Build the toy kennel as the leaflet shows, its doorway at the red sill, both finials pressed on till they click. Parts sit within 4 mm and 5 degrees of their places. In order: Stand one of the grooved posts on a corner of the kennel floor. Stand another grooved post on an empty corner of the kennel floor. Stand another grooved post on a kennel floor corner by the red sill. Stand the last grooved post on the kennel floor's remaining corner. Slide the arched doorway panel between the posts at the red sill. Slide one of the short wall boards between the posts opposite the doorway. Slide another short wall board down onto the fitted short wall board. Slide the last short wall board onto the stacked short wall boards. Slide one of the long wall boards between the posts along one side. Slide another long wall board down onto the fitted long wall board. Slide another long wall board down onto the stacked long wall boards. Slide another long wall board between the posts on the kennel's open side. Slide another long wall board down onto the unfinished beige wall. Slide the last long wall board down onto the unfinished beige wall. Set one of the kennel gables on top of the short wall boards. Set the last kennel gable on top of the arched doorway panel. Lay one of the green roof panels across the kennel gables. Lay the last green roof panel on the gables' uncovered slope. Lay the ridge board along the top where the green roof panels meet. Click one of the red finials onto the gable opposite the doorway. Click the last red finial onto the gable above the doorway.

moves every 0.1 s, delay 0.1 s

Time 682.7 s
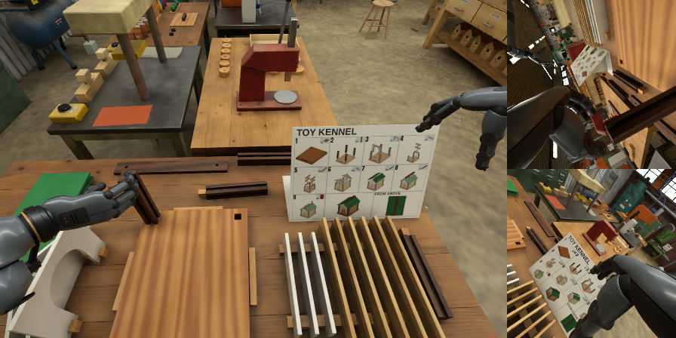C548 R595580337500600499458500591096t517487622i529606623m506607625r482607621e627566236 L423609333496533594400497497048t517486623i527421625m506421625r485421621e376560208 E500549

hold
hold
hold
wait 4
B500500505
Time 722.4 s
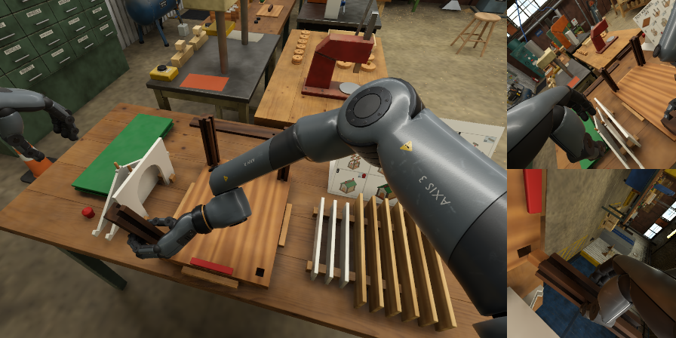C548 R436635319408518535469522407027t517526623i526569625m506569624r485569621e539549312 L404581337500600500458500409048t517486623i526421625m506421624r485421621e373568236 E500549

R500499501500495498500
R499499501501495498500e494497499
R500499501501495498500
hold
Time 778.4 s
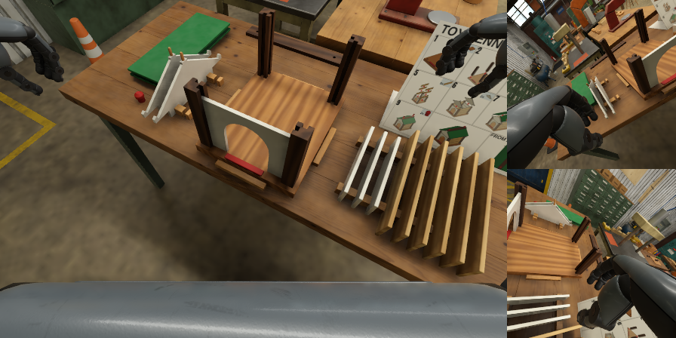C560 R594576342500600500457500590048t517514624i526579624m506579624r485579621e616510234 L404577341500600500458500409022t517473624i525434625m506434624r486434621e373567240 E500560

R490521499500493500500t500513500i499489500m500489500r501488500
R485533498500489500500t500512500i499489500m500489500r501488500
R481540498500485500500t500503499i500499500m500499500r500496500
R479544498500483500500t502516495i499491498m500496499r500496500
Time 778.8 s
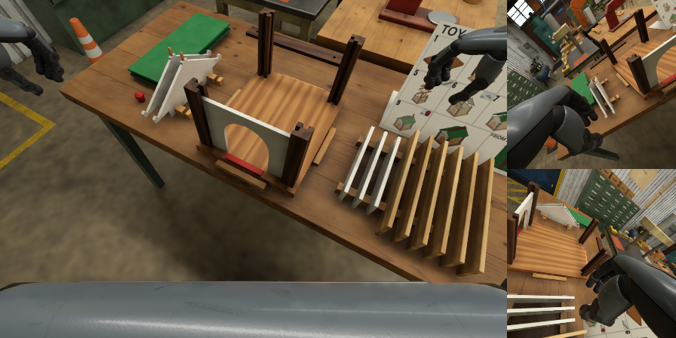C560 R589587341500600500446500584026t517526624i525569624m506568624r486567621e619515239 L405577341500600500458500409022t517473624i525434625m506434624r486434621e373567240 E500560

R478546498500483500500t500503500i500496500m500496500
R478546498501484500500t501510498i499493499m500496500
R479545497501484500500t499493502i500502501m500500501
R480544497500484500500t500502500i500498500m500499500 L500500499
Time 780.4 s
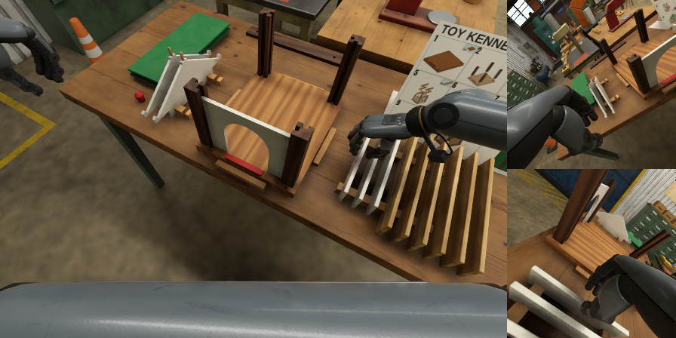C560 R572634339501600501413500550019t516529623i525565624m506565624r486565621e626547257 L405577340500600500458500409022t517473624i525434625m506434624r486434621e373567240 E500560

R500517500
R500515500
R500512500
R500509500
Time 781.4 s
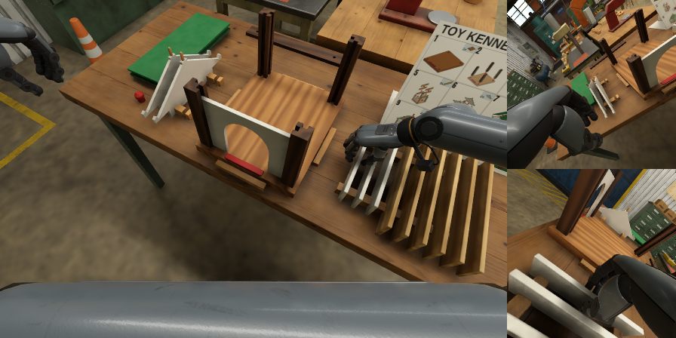C560 R572642340501600500413500550019t516529623i525564624m506565624r486564621e626552258 L405577340500600500458500409022t517473624i525434625m506434624r486434621e373567240 E500560

Rt500505500i500496500m500495500r500495500
Rt500505500i500496500m500495500r500495500
Ri500496500m500495500r500495500
Rt501499500i500496500m500495500r500499500
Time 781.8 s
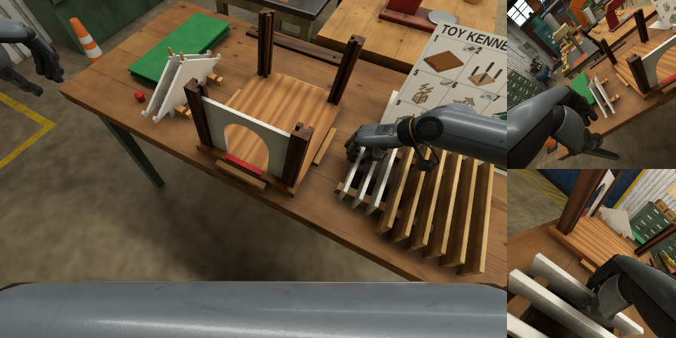C560 R572642340501600500413500550008t516534624i525559624m506559625r486558621e626552258 L405577340500600500458500409022t517473624i525434625m506434624r486434621e373567240 E500560

Ri500495500m500501500
Rt501504499i500500499m500499500r500499499
Rt502521494i499493497m500495498r500497499
Rt504536484i499484492m500490495r500496498
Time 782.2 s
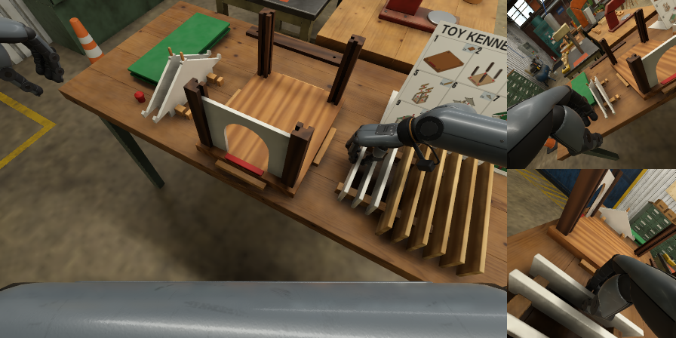C560 R572642340501600500413500550007t517533624i524557624m506557625r487557621e626552258 L405577340500600500458500409022t517473624i525434625m506434624r486434621e373567240 E500560

Rt506543476i498477489m500486493r500494497
Rr501493497
Rm500486493
hold
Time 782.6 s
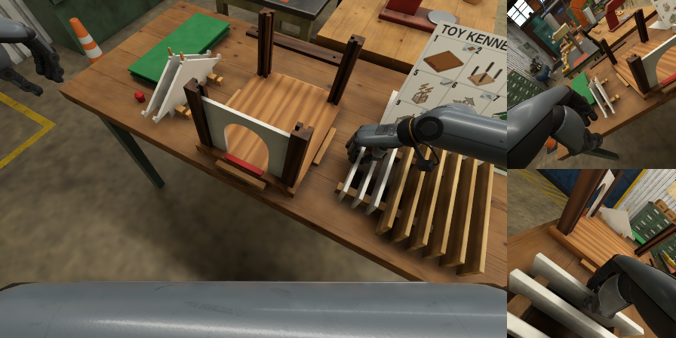C560 R572642339501600500413500550004t516537623i524557624m506557625r487557621e626552258 L405577340500600500458500409022t517473624i525434625m506434624r486434621e373567240 E500560

Ri498477488
hold
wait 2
R500494500
R500484500
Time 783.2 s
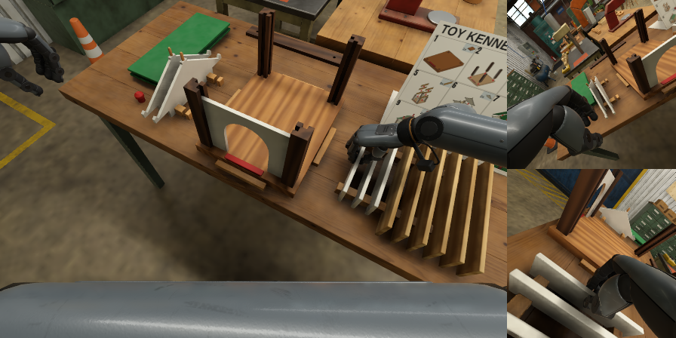C560 R572642339501600500413500550003t516537623i524557624m506557625r487557621e626551258 L405577340500600500458500409022t517473624i525434625m506434624r486434621e373567240 E500560

R500472501500501500500
R499462503500503501500
R497456511501507501500
R495455522503512500500
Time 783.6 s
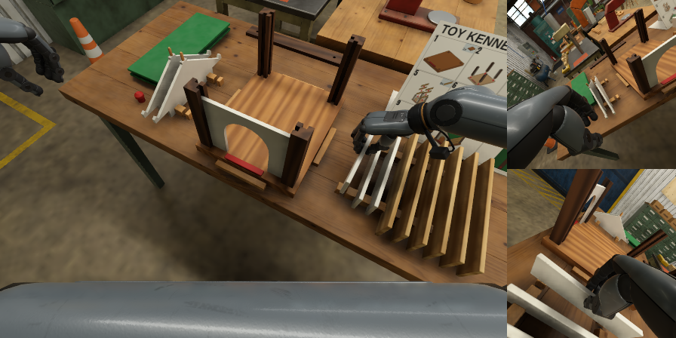C560 R571627342500600501416499554004t514537623i524557624m506557625r487557621e626543256 L405577340500600500458500409022t517473624i525434625m506434624r486434621e373567240 E500560

R494455529504516500500
R494456531504518500500e498490505
R494455531504518501500t510540477m500485492
R494455530504518501500
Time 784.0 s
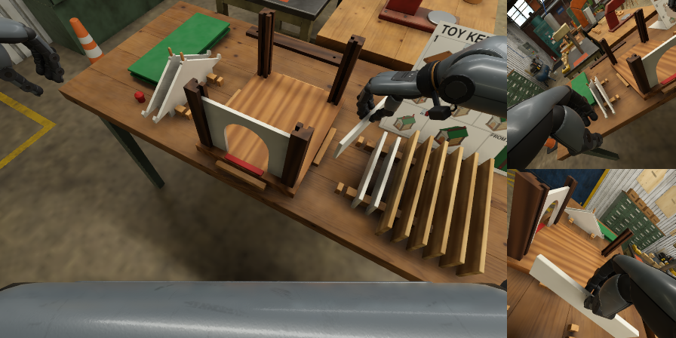C560 R569608355501600507432495573004t514537623i524557624m506557625r487557621e625539257 L405577340500600500458500409022t517473624i525434625m506434624r486434621e373567240 E500560

R494455531504518501500
R493456531504518500500
R493456531504518500500
R493456531504519500500
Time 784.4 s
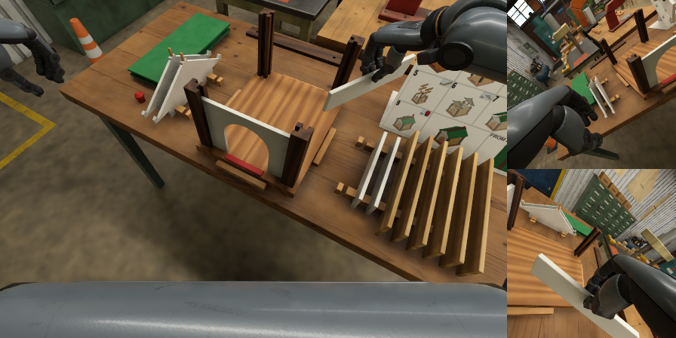C560 R566588369503599512454491588004t515537623i524557624m506556625r487556620e624542265 L405577340500600500458500409022t517473624i525434625m506434624r486434621e373567240 E500560

R492458532505519501500
R490463535505518501500
R486473539504518500500
R481484544504518500500e471512548
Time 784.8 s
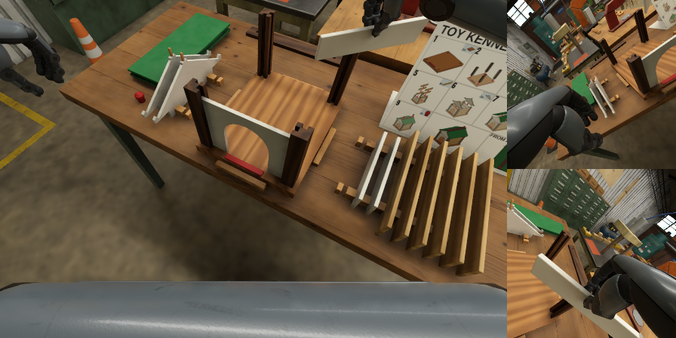C560 R562573384506598517480485597004t515537623i524557624m506556625r487556620e617547281 L405577340500600500458500409022t517473624i525434625m506434624r486434621e373567240 E500560

R478493547505518500500e466508547
R476498548505518500500
R475500549504518500500
R475502549504518500500t510541477i498476488
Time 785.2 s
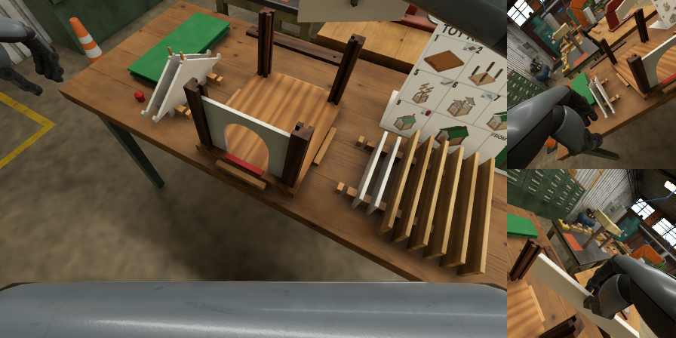C560 R552570405510597520507479598003t515537623i524557624m506556625r487556620e600550300 L405577340500600500458500409022t517473624i525434625m506434624r486434621e373567240 E500560

R475502544505518500500
R473502533505518499500
R473504515504517499500
R474509493504514500500
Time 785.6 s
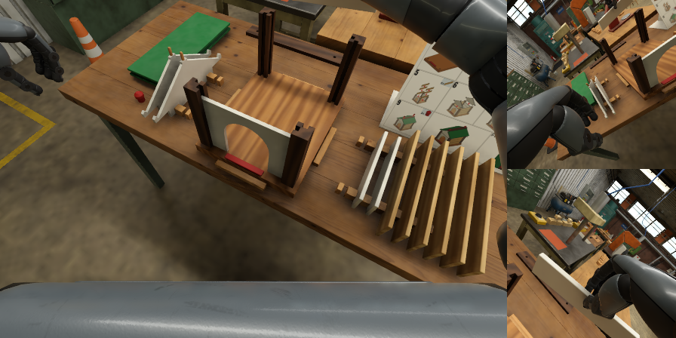C560 R541570418517596522532473591004t516537623i524557624m506556625r487555620e578550312 L405577340500600500458500409022t517473624i525434625m506434624r486434621e373567240 E500560

R481515484503510500500
R491519488
R498517496500501500500e501506499
R501509500e502501499
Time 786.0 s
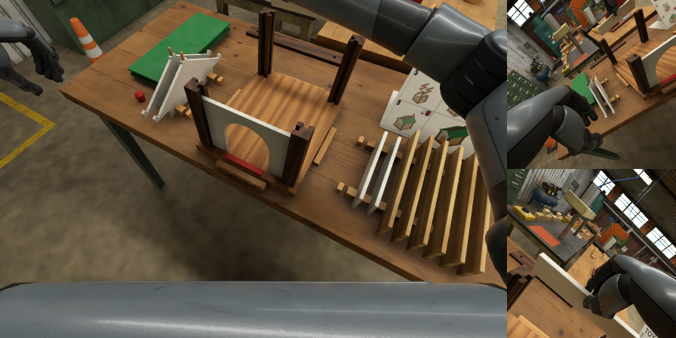C560 R535577414519595523540471587004t516537623i524557624m506556625r487555620e576554313 L404577340500600500458500409022t517473624i525434625m506434624r486434621e373567240 E500560

Re501499500
hold
hold
hold
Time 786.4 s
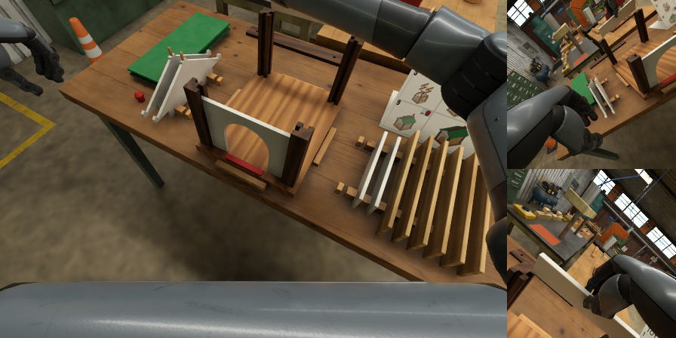C560 R536578414519595523540471587004t516537623i524557624m506556625r487555620e576554313 L405577340500600500458500409022t517473624i525434625m506434624r486434621e373567240 E500560

R500500499500500499500
R499500499501500497500
R497500499501500497500
R497500499500500498500
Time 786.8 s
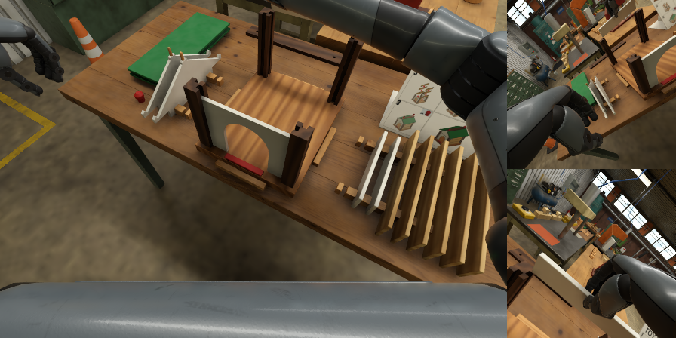C560 R535578414521595524539469587004t516537623i524557624m506556625r487555620e576554313 L405577340500600500458500409022t517473624i525434625m506434624r486434621e373567240 E500560

R499502499500500498500
R500504500
R499504500499499499500
R499503499499498500500
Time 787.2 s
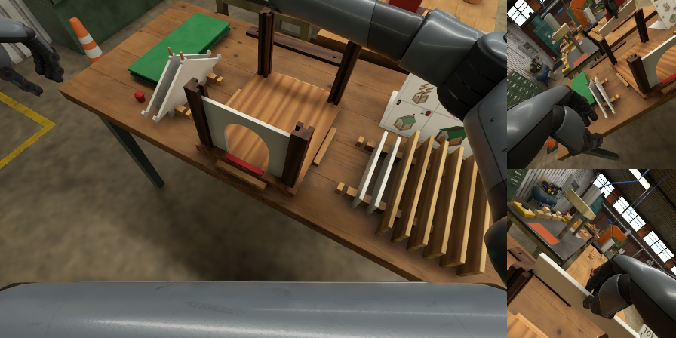C560 R535579414523594524538469587004t516537623i524557624m506556625r487555620e575554313 L405577340500600500458500409022t517473624i525434625m506434624r486434621e373567240 E500560

R498502498500498501500t510541476r500496499
R498503499501498501500
R499503500502499502500
R501503501502500503500
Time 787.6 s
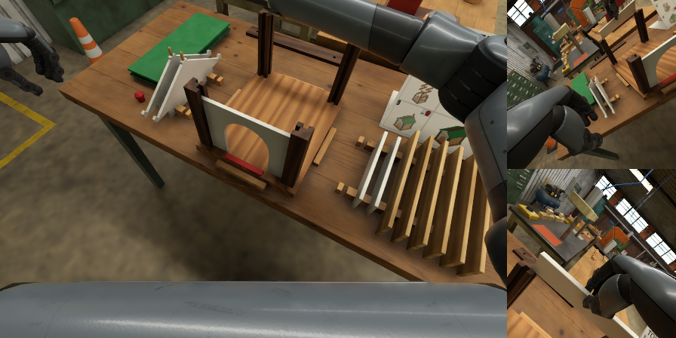C560 R534581414521594525537468588003t516537623i524557624m506556625r487555620e576555313 L405577340500600500458500409022t517473624i525434625m506434624r486434621e373567240 E500560

R501502500501500503500
R500502499501500502500
R500502498501501501500
R500501498500502501500
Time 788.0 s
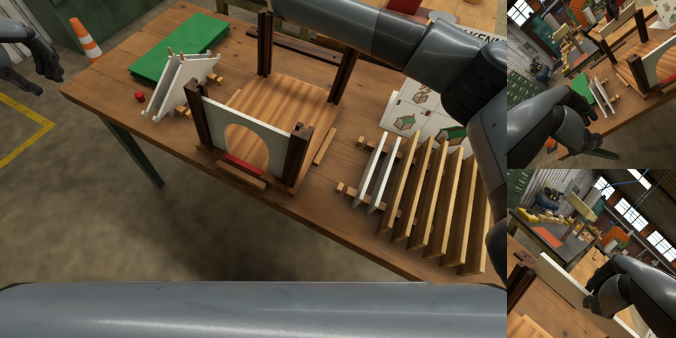C560 R534582413518595527538468587003t516537623i524557624m506556625r487555620e578556312 L405577340500600500458500409022t517473624i525434625m506434624r486434621e373567240 E500560

R500500498499502501500
R500500499498502501500
R502500503494501504500
R505501507489500506500
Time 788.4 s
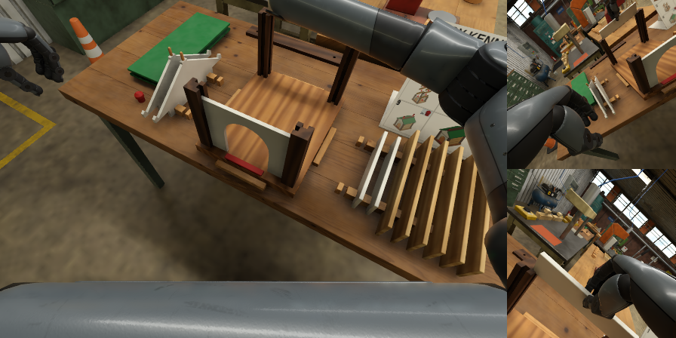C560 R534582413516596522541473587003t516537623i524557624m506556625r487555620e576556313 L405577340500600500458500409022t517473624i525434625m506434624r486434621e373567240 E500560

R506502509487500507500
R505503508488500507500
R503502504493500504500
hold
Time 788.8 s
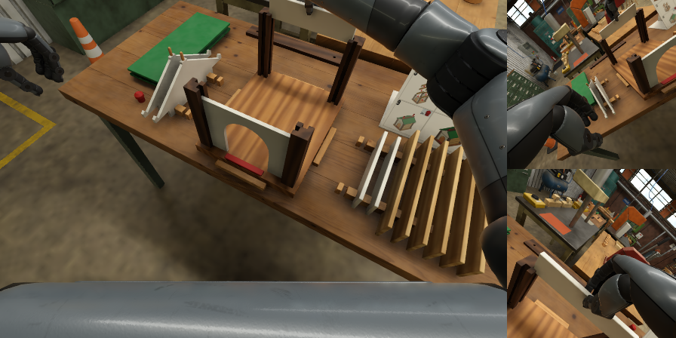C560 R536583416507600506543491590003t516537623i524557624m506556625r487555621e571553314 L405577340500600500458500409022t517473624i525434625m506434624r486434621e373567240 E500560

hold
hold
hold
hold
R501502502498499502500
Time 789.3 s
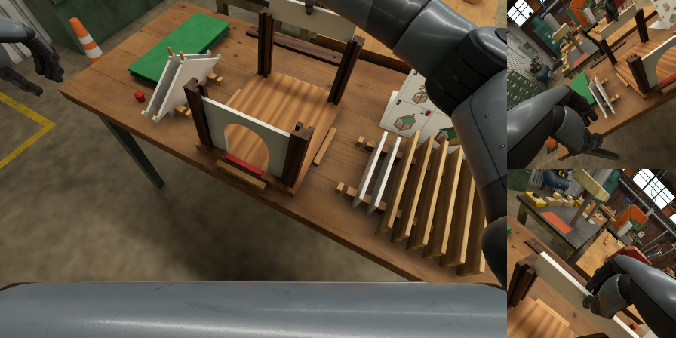C560 R536583416507600506543491590003t516537623i524557624m506556625r487555621e571553314 L405577340500600500458500409022t517473624i525434625m506434624r486434621e373567240 E500560

R502505503497499503500
R502507503497499502500
R502511503497499502500
R501519502t510540477i498475487r500495498
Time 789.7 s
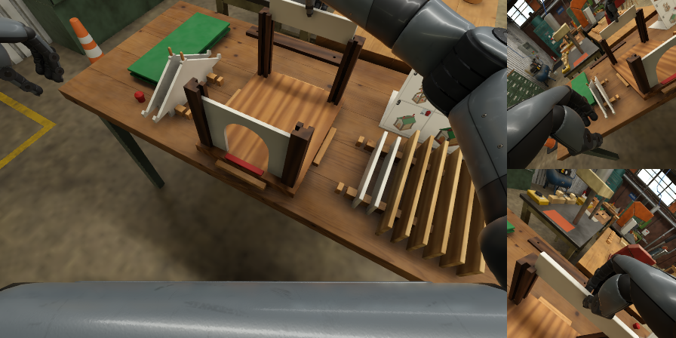C560 R537586417504600502542496591003t516537623i524557624m506556625r487555621e569554315 L405577340500600500458500409022t517473624i525434625m506434624r486434621e373567240 E500560

R500529500499500500500e501509498
R500535500
R501536500
R500537500
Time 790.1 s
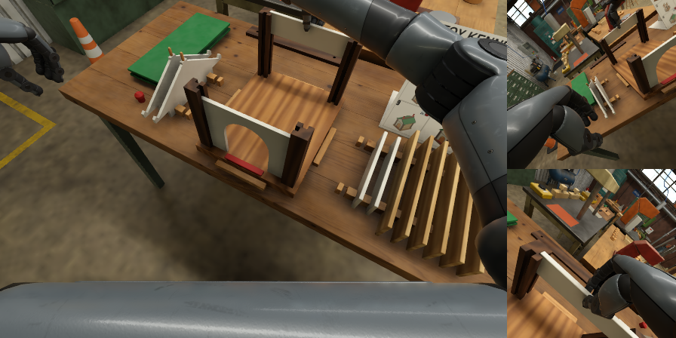C560 R537599417504600501541498591003t517537623i524557624m506556624r487554620e569559314 L405577340500600500458500409022t517473624i525434625m506434624r486434621e373567240 E500560

R500537500
R500537499
R500537499
R500537500
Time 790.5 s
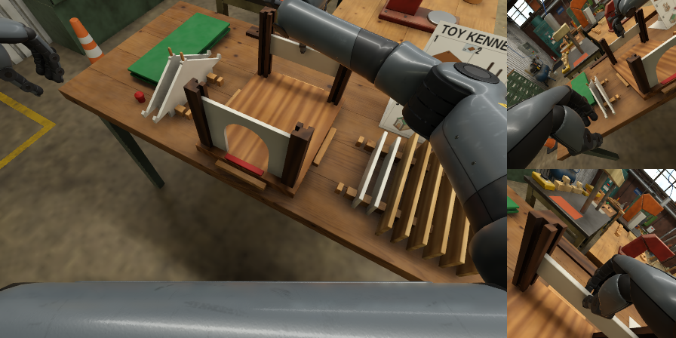C560 R537615417504600501541498591003t517537623i524557624m506556624r487554620e567567312 L405577340500600500458500409022t517473624i525434625m506434624r486434621e373567240 E500560

R500535500
R500530500e493509498
R500524500e493506499
R500517500
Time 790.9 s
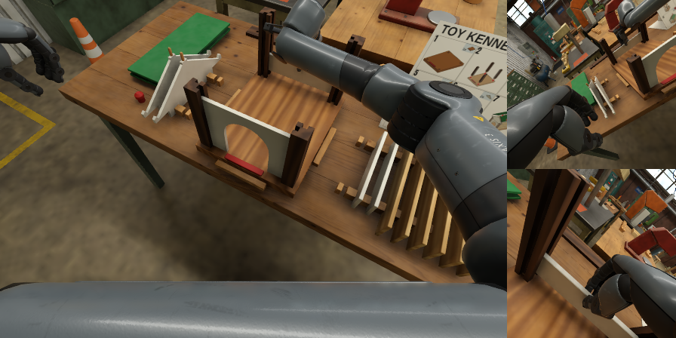C560 R537629417504600501541498591003t517537623i524557624m506556624r487554620e564571312 L405577340500600500458500409022t517473624i525434625m506434624r486434621e373567240 E500560

R500512500
hold
R500502500
hold
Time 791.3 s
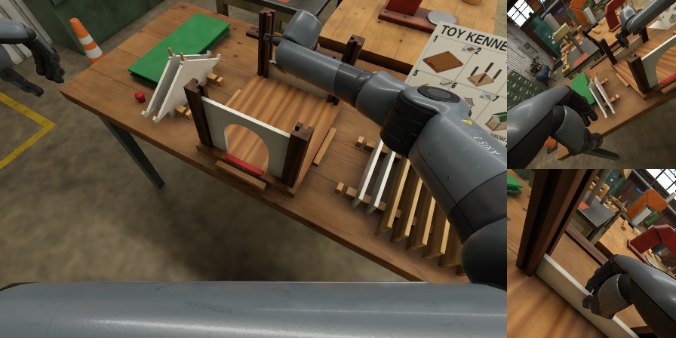C560 R537633417504600501541497591003t517536623i524557624m506556624r487554620e563572312 L405577340500600500458501409022t517473624i525434625m506434624r486434621e373567240 E500560

hold
R501503501
L500500501
R501503501499501501500
hold
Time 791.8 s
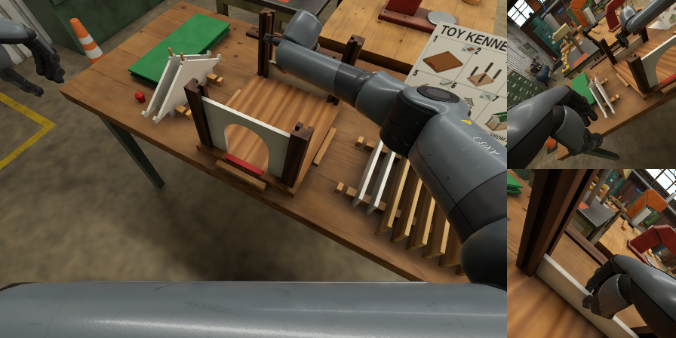C560 R537633417504600501541498591003t517536623i524557624m506556624r487554620e562572312 L405577341500600501458501409022t517473624i525434625m506434624r486434621e373567241 E500560

hold
R501502501
R501501501500501500500
R502502501
R501504501
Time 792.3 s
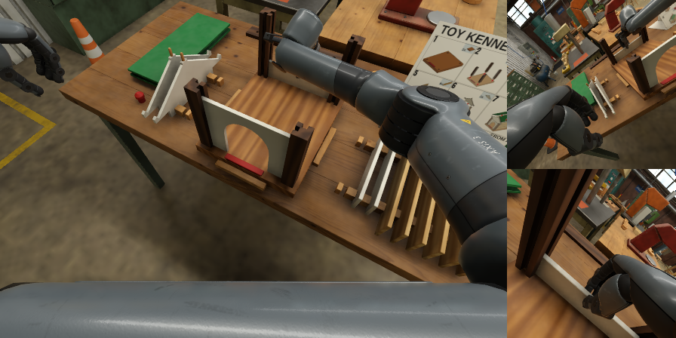C560 R537633417503600501542498591003t517536623i524557624m506556624r487554620e562572312 L405577340500600500458501409022t517473624i525434625m506434624r486434621e373567240 E500560

hold
hold
hold
R502502501500501500500
hold
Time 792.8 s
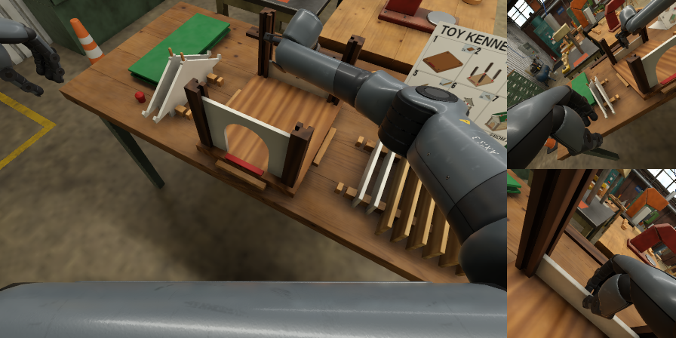C560 R537633418503600501542498591003t517536623i524557624m506556624r487554620e562572312 L405577341500600501458501409022t517473624i525434625m506434624r486434621e373567241 E500560

R502503501
R501505501500501500500
hold
hold
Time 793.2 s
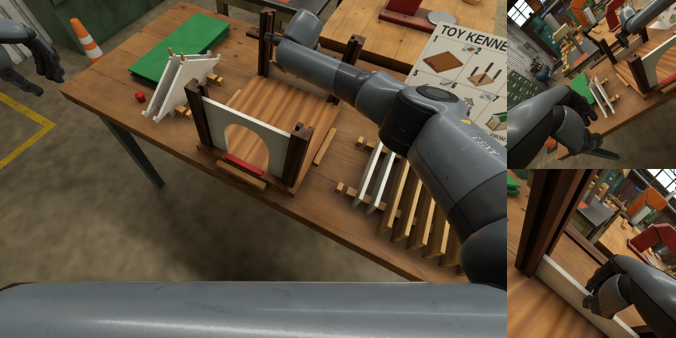C560 R537633418503600501542498591003t516536623i524557624m506556624r487554620e562572312 L405577341500600501458501409022t517473624i525434625m506434624r486434621e373567241 E500560

hold
hold
R502499501t509540477r500496499
R502494501
R502488501
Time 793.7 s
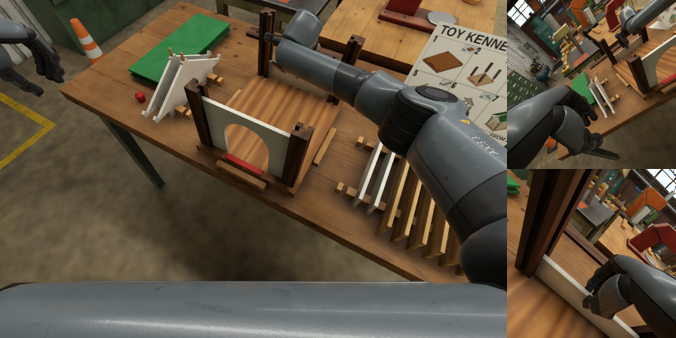C560 R537633417503600501542498591003t516536623i524557624m506556624r487555621e563572312 L405577340500600500458501409022t517473624i525434625m506434624r486434621e373567240 E500560

R500484500
R500484499
R500485500
R500485501
